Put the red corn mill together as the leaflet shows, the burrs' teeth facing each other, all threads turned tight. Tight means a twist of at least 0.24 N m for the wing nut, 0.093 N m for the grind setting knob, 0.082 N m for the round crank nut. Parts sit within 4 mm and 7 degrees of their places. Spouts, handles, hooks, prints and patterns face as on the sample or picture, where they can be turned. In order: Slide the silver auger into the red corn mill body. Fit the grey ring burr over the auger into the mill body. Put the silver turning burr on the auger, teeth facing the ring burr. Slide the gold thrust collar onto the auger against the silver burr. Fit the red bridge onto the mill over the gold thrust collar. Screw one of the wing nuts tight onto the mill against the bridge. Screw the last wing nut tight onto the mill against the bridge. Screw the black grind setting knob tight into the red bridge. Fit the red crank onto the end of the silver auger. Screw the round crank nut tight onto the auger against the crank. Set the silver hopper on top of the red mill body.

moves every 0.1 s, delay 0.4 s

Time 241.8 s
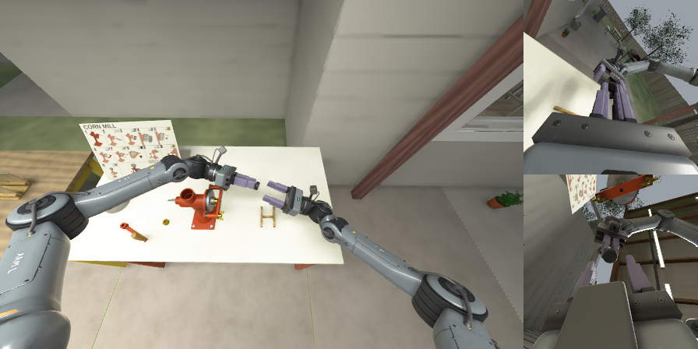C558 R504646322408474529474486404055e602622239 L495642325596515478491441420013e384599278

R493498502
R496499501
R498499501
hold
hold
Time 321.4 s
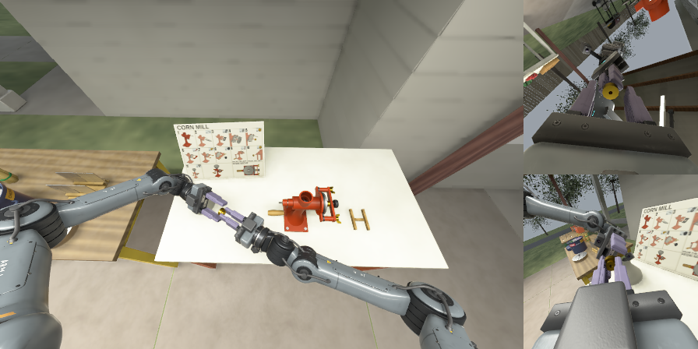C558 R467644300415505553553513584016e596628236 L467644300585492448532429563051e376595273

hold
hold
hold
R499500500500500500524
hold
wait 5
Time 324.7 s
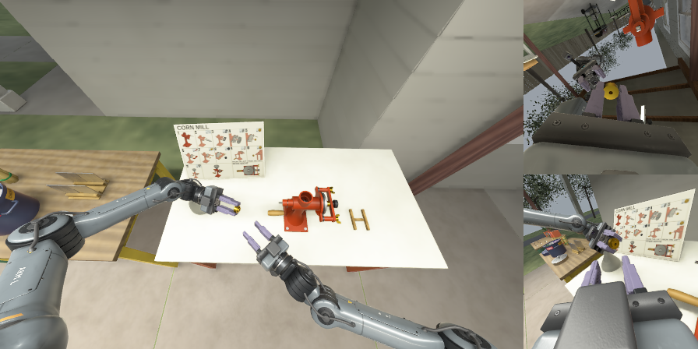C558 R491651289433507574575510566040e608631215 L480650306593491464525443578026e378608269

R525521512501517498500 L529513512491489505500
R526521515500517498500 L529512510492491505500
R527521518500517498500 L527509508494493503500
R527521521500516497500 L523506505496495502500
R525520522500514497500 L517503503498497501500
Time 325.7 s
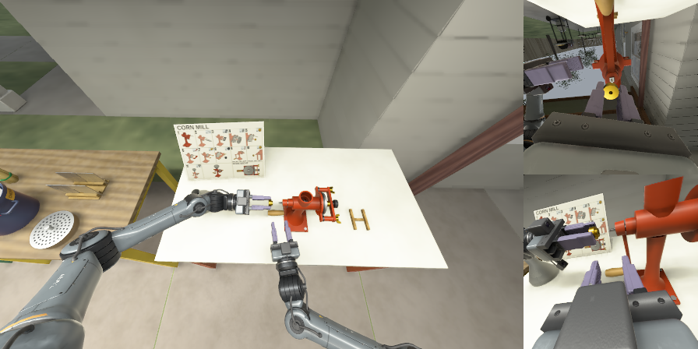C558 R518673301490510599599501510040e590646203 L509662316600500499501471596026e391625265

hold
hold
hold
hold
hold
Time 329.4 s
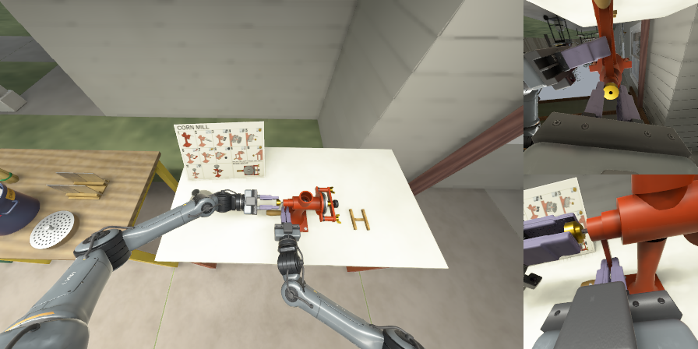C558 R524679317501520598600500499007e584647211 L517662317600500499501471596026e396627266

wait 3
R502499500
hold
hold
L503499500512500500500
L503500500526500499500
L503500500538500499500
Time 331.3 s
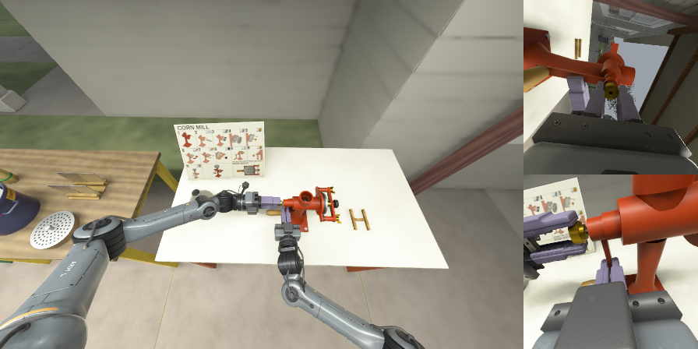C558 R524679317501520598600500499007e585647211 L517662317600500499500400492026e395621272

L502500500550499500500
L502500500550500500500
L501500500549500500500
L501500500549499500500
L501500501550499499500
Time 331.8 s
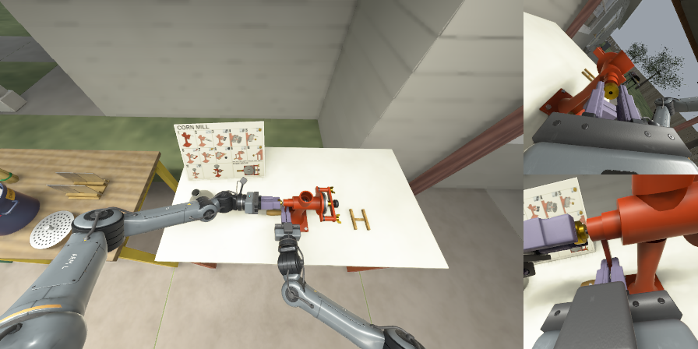C558 R524679317501520598600500499007e585647211 L517662317600499499499447415026e396616277

L501500501550499499500
L501500501548499500500e507490510
L501500501540499500500
L501500501531499499500
L501500501518499499500
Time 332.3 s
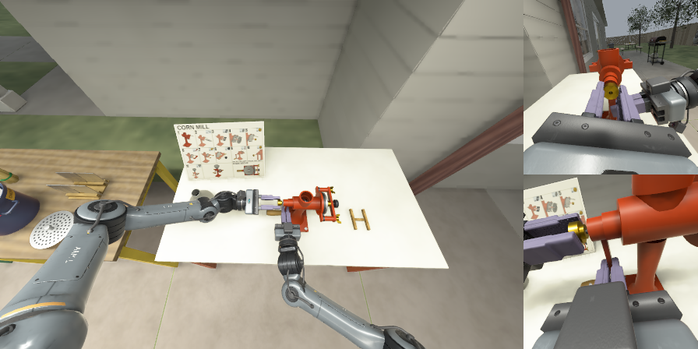C558 R524679317501520598600499499007e585647211 L517662317600499499499537407026e398612281

hold
hold
L500500500500499500514
hold
hold
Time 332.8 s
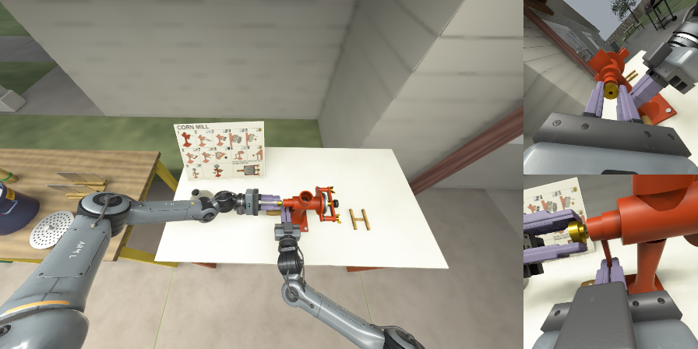C558 R524679317501520598600499499007e585647211 L517661317600500499499581442026e401608285

hold
hold
hold
hold
hold
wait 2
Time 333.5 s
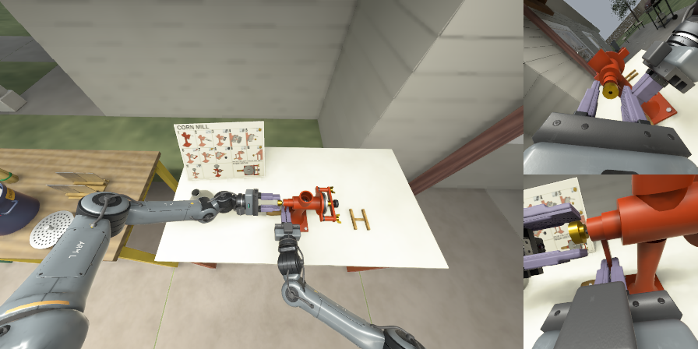C558 R524679317501520598600499499007e585647211 L517662317600500499499581442040e400608285

L500500500497500500500
L500500500487500500500
L501500500474500500500
L501500500462500501500
L500500500453500501500
L500500500450500500500
L501500500449500500500
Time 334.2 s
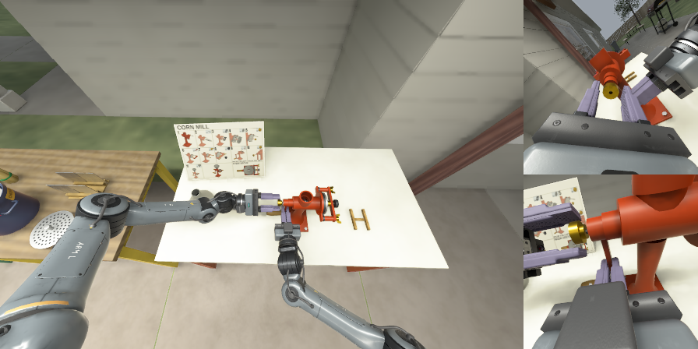C558 R524679317501520598600499499007e585647211 L517661317600500499500572431040e400608284

L501500500449500501500
L500500500449501501500
L500500500449500501500e498506494
L501500500449500501500
L501499500449500501500
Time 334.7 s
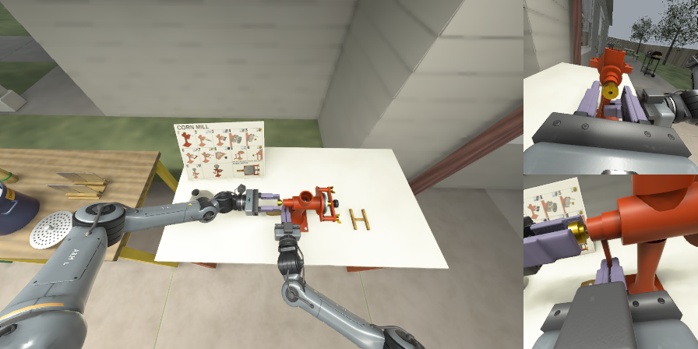C558 R524679317501520598600499499007e585647211 L517661317600500500500491400040e397613280

L501500500449500501500
L501500501449500500500
L501500500450500500500
L500500500450500501500
L500499500449500501500
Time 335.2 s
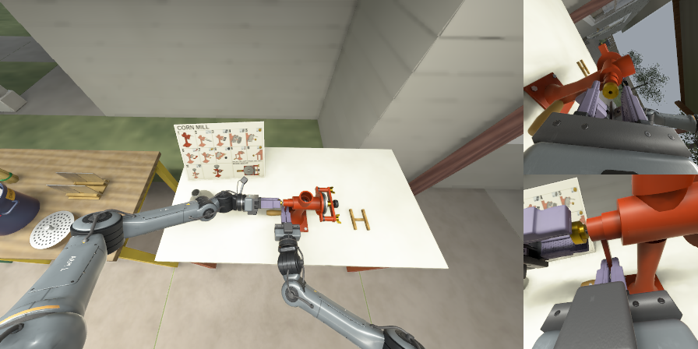C558 R524679317501520598600499499007e585647211 L517662317600500499500413451040e395617276

L501500500449500501500
L501500500449500501500
L500500500449500501500
L500500500449500500500e502507494
L501500500449500500500
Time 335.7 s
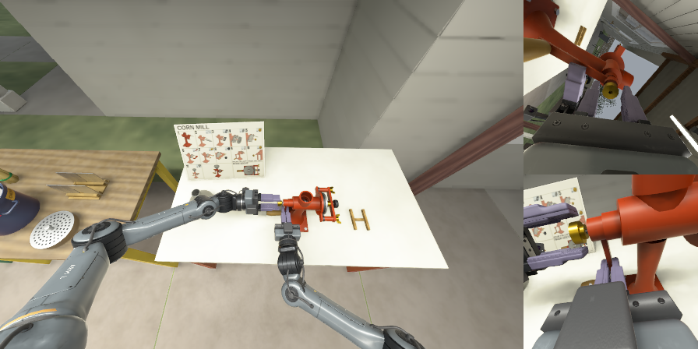C558 R524679317501520598600499499007e585647211 L517662317600500499500410544040e395623271

L501499501449501501500
L501500501449501501500
L501500500449500501500
L501500499449500501500
L500500500450500501500
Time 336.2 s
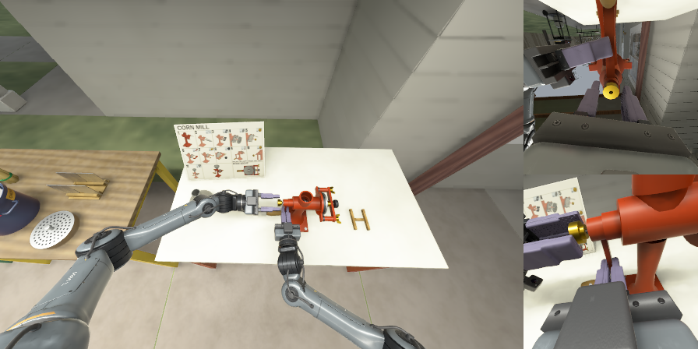C558 R524679317501520598600499499007e585647211 L517662317600500500500486599040e396628266

L500500501450500501500
L500500500449500500500
L501500500449500500500
L501500500449500501500
L501500500449500501500e508508495
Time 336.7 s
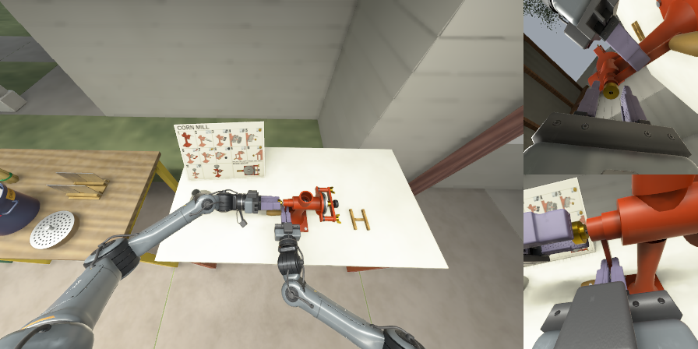C558 R524679317501520598600499499007e585647211 L517662317600500499500573568040e399634261

L501500500451500500500
L500500500457500500500
L501499500467500500500
L501499501482500500500
L501500500
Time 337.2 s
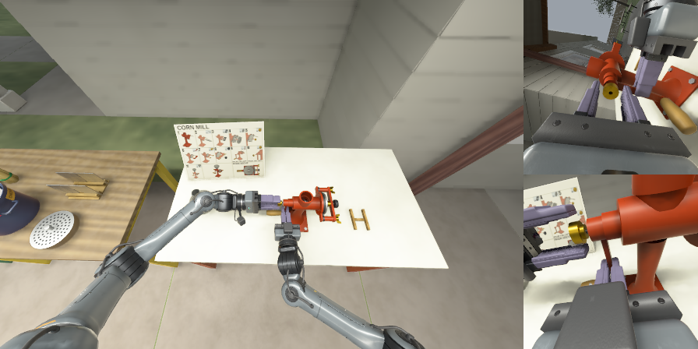C558 R524679317501520598600499499007e585647211 L517662317600500500500598478040e404639257

hold
hold
hold
hold
L501500501
hold
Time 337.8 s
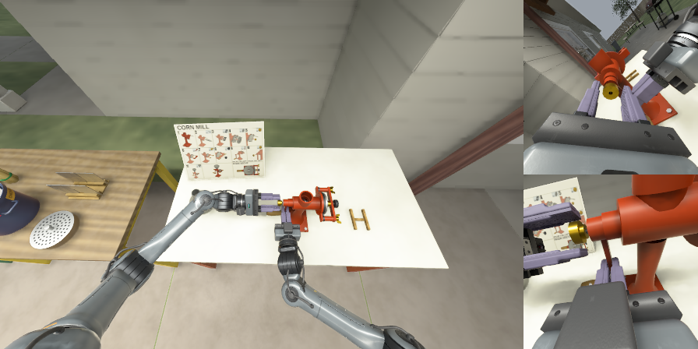C558 R524679317501520598600499499007e585647211 L517662317600500500500581442040e407641255

hold
hold
L501499500500500500460
hold
hold
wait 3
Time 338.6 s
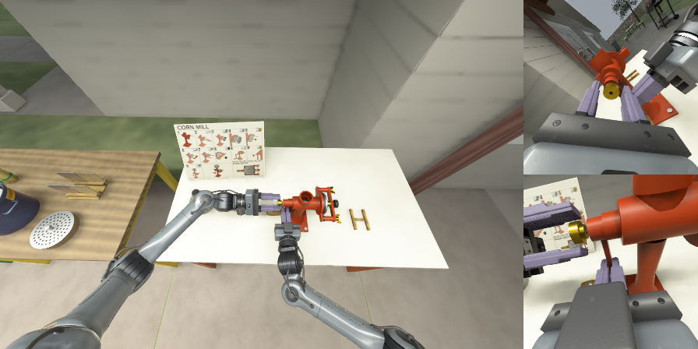C558 R524679317501520598600499499007e585647211 L517661317600500500500581442040e408641255

hold
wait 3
L500500500507500500500
L500500500520500500500
L501500500534500500500
L501500500545500500500
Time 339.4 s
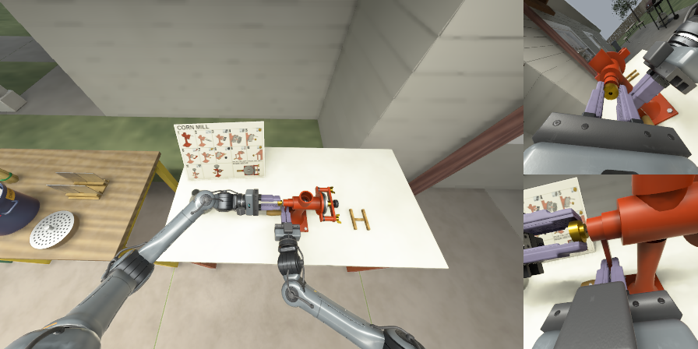C558 R524679317501520598600499499007e585647211 L517661317600500500500581442026e407641255

L501500500551500500500
L501500500554500500500e488487511
L501500500554500500500
L501500501553500500500
L501500501553500500500
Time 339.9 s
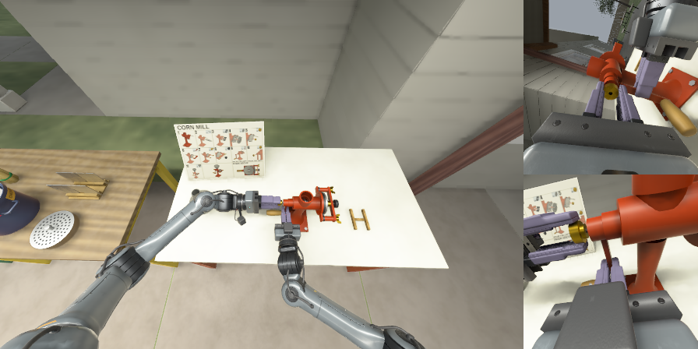C558 R524679317501520598600499499007e585647211 L517662317600499500501600495026e405639257

L501500500554499500500
L501500500554499500500
L501500501554499500500
L501500501554499500500
L501499501554499500500
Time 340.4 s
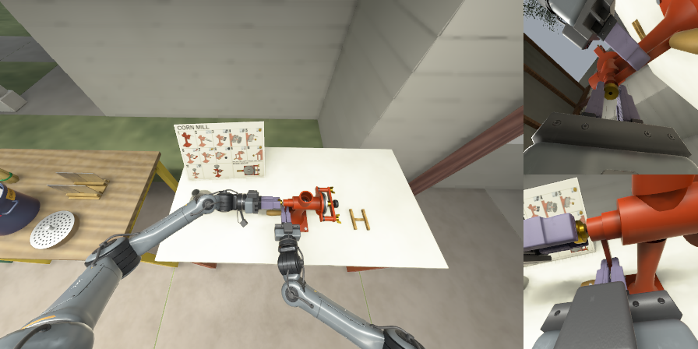C558 R524679317501520598600499499007e585647211 L517662317600499499502556583026e400633262

L501499501553499500500
L501500501553499499500e495488510
L501500501554499498500
L501499501554499498500
L501499500554499499500
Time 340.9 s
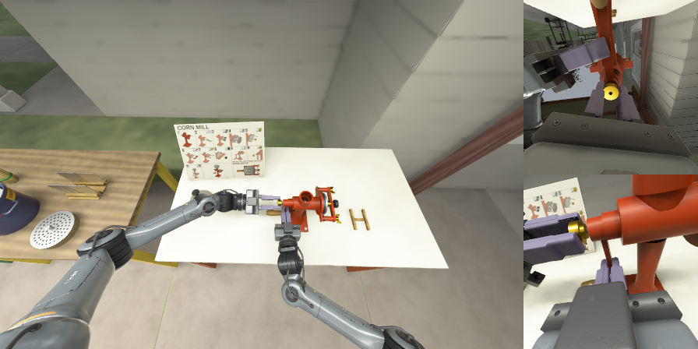C558 R524679317501520598600500499007e585647211 L518662317600500498502459591026e397628267

L501499500554499499500
L501500500553499498500
L501500500553500498500
L501500500553500498500
L501500500554500498500
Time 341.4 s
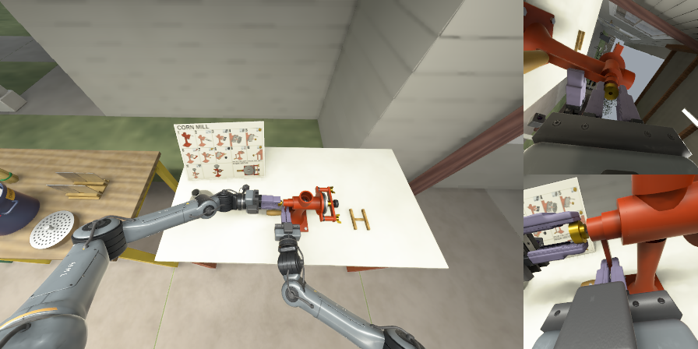C558 R524679317501520598600499499007e585647211 L518661317600501499501401512026e395621272

L501500500554500499500
L501500500554500499500e505489511
L501500500553500499500
L501500500553500499500
L501500500554500499500
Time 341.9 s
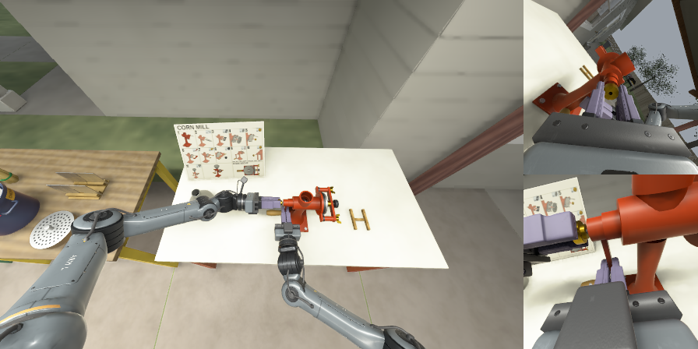C558 R524679317501520598600499499007e585647211 L518661317600500499500438422025e396617276

L501500500554500499500
L501500500549500499500
L501500501540500500500
L501500501526499500500
L501500501511499500500
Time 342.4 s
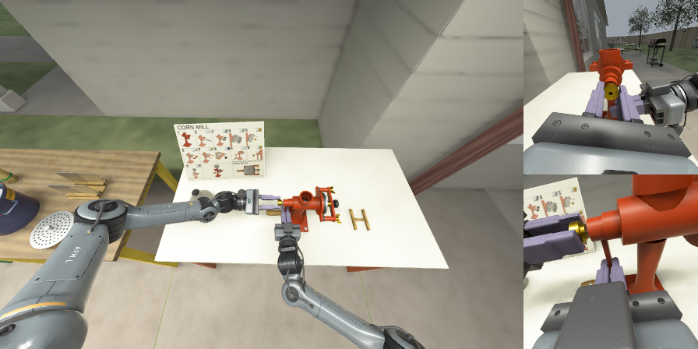C558 R524679317501520598600499499007e585647211 L518661317600500499499534406025e398611282

hold
hold
L501500501500500500515
hold
L500500501
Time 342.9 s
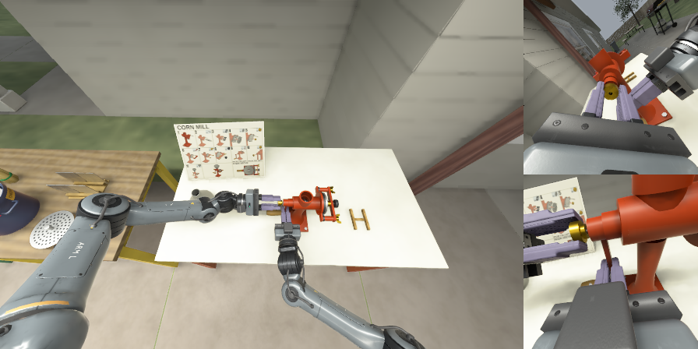C558 R524679317501520598600499499007e585647211 L518661317600500499499576435025e400608284

hold
hold
hold
hold
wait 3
L501500500498500500500
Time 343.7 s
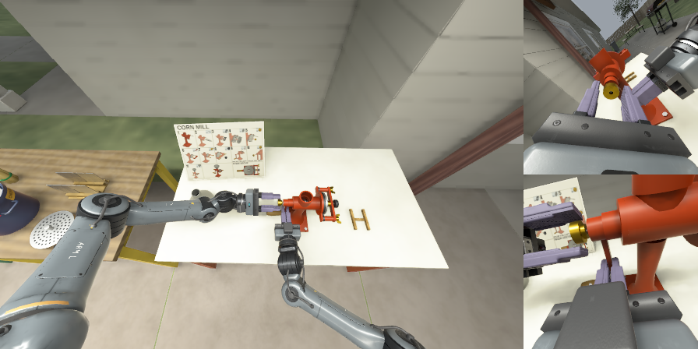C558 R524679317501520598600499499007e585647211 L518661317600500499499576435040e400608284

L501500500487500500500
L501500500474500500500
L500500500462500501500
L500499500454500501500
L500500500450500501500e496506494
L501500500449500501500
L501500501449500501500
L500500500448500501500
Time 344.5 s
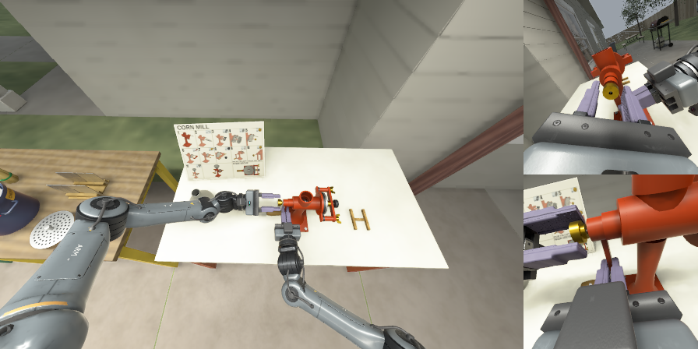C558 R524679317501520598600499499007e585647211 L518661317600500499499548412040e399610283

L500500500449500501500
L501500500449500501500
L501500500449500501500
L501499500449500501500
L500500500449500501500
